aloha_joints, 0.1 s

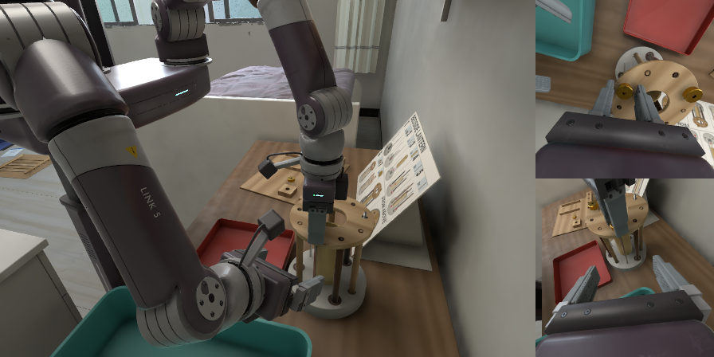R joints 13 57 57 31 -118 -67 -142, 508 -110 226, 5 82 -57, 100 -7 -1, 94. L joints -22 62 11 73 1 34 42, 509 6 225, -1 0 -100, -34 94 0, 38. Torso joints 906. Base. Camera 666 -402 598, -46 72 -52, 86 51 -4
[-0.385, 1.085, 0.195, 1.269, 0.009, 0.594, 0.727, 0.40, 0.233, 0.997, 0.999, 0.544, -2.064, -1.168, -2.483, 1.00, 0.906, 0.000, 0.000, 0.000]

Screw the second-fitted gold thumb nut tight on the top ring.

[-0.385, 1.081, 0.201, 1.268, 0.011, 0.592, 1.205, 0.40, 0.233, 0.997, 0.999, 0.544, -2.064, -1.168, -2.483, 1.00, 0.906, 0.000, 0.000, 0.000]
